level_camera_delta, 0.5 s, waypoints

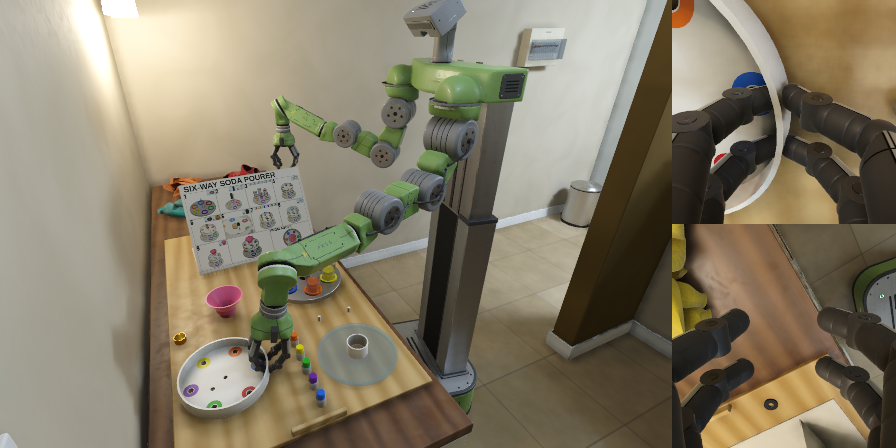R -231 525 1590, 0 100 0, 99 0 -11, 41, tips 19 -29 147, 18 29 147, -18 29 147, -18 -29 147. L -168 684 617, -17 98 -5, 95 17 26, 0, tips 19 4 145, 18 -8 146, -18 -8 146, -18 5 145. Base. Camera 719, -1 46 89, 100 1 0

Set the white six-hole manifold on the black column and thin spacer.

R500500500500500500499t500500500i500500500m500500500r500500500 L500421528498529496500t499465473i500548455m500550453r500453456 B500500500
